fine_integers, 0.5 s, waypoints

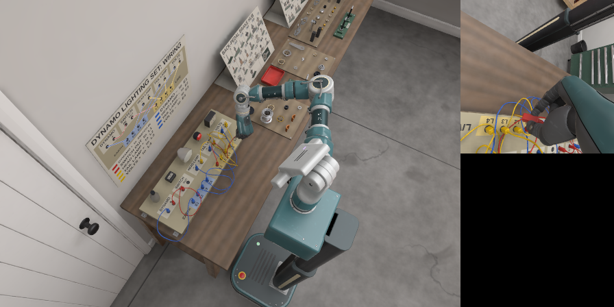R 419 -327 165, 33 17 -93, -86 45 -22, 1, tips 15 35 124, 16 56 125, 7 45 63, -10 43 56, -22 42 51. Base. Camera 104 392 1482, 21 -41 -89, -88 -48 2
41945,-32685,16525,-14719,23417,-430,91,1542,3465,12430,1601,5632,12528,684,4480,6310,-1000,4316,5613,-2213,4208,5111,0,0,0

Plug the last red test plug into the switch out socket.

48048,-18583,18363,-7710,21944,1214,32,1721,4851,12005,1845,4263,12046,677,4533,6343,-1027,4254,5633,-2179,4209,5110,-3,-6,-2
